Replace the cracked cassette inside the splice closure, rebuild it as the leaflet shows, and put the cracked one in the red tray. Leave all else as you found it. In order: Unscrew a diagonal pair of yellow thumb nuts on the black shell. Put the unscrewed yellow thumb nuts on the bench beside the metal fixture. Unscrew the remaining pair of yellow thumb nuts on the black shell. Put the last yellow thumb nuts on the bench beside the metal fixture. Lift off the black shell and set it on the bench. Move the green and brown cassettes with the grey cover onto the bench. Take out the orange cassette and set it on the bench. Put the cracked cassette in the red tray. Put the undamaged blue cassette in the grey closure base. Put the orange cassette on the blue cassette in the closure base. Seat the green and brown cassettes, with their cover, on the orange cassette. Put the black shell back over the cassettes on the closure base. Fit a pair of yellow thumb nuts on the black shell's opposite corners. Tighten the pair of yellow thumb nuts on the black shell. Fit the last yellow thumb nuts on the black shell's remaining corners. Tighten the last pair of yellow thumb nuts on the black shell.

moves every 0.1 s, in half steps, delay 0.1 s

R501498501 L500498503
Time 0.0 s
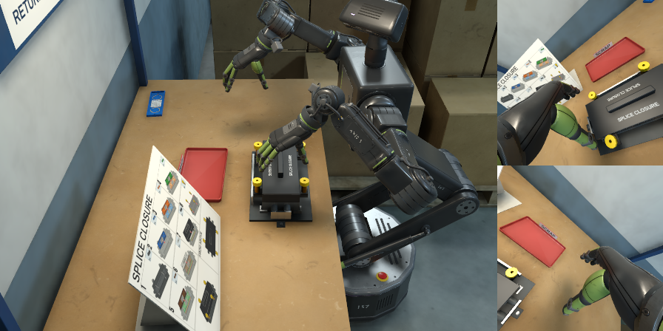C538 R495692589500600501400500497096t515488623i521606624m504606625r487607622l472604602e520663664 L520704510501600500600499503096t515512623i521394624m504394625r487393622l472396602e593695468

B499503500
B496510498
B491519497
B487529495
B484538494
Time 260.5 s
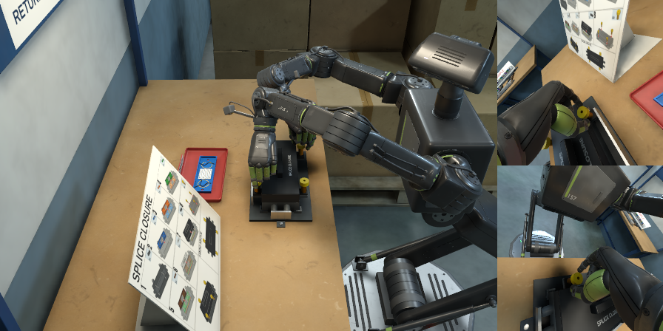C538 R536723554500600500578499438018t515524624i515570626m506544574r490540566l478539559e558690623 L502723513500600499515501599016t515475624i515431625m506457574r490460566l479461560e553661480

Rt500506500i500493499 Lt500494500i500505500
R501498499503504500500t500510500 L501498496500502500500t500491500
R503498500503506500500i500493499 L501500496500506500500t500496500i500505500
R503498500500510500500t500499500i500499500 L501500496500512500500t500501500i500506500
R501498499500524500500t501504498i501493498m500500499r500500499l501500499e514496522 L500498497500524500500t500496499i500505499
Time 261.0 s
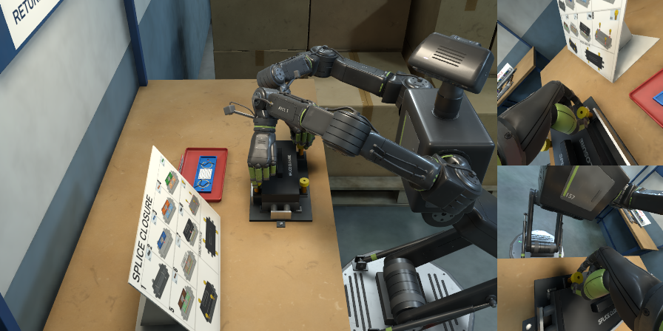C538 R536723555501600500575500434011t514529625i515565626m506544574r490540566l478539559e559690624 L502723513501600499520501598011t515472625i515436626m506457574r490460566l479461560e553661479

R501500499501560501500t502509497i502488497m500500497r500500497l501500497 L500498497503560500500t501489497i501509497m500500498r500500498l500500498
R501498499501594501500t502513496i502486496e552488567 L501500499503592500500t501483495i502512495m500500497r500500497e519474426
R501498499500608503500m500500497r500500497 L501498499501606501500i502512496m500500497l501500497
R500498500499608501500t502513497i502487496m500500497r500500497l501500498 L501498499499608501500m500500497r500500497
R500498500499602501500m500500497l501501498e557468548 L501498499499602501500m500500497r500500497l501499497e519506406
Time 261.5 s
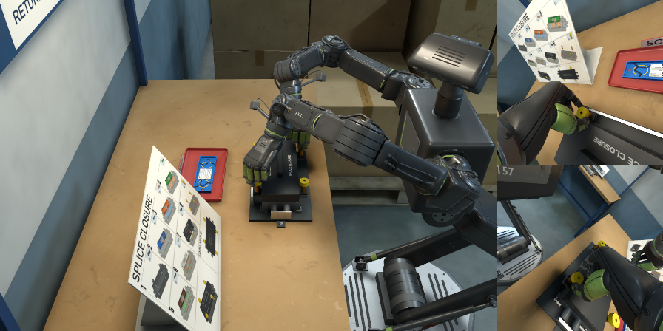C538 R536723555500600501505501400009t514530624i515564625m506544570r490540562l479540556e571687639 L502723513501600499584499554009t516471624i515437625m506457570r490460563l479461557e557657460

R500498500499596501500t503513497m500500497r500500497l500500498e550450529 L501498499501596501500t500486496i502513496m500500497r500500497
R501498499499592501500m500500497r500500497l500500498 L500498497501590501500
R501498499500586503500 L500498497501586501500m500500497r500500497l500500498
R501498499500584503500m500500497r500501497l500501498 L500498497500584500500e511538435
R501498499500586500500 L500498497501584499500
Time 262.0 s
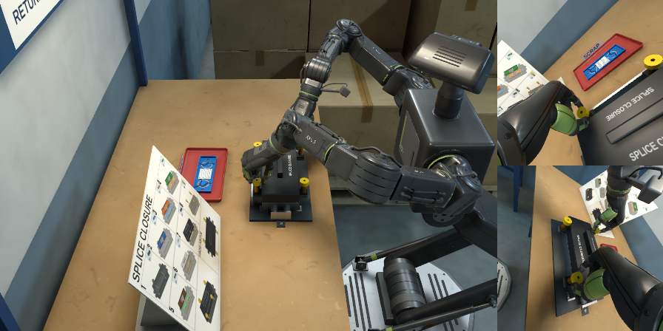C538 R536723555500600501434501425009t515530624i516563625m506544566r490540559l479540553e580677643 L502723513501600499598499480009t516470624i515437625m506456566r490460559l479460554e560662442

R501498499500586500500 L500498497501584499500m500499497r500499498l500499498
R501498499499586501500m500501498r500501499l500501499e480446449 L500498497501584501500
R501498499499584501500 L500498497501584501500
R501498499500586500500 L500498497501584499500t499486496m500499499r499499499l500499499
R500498500500590500500r499501499e468450413 L500498497501588499500
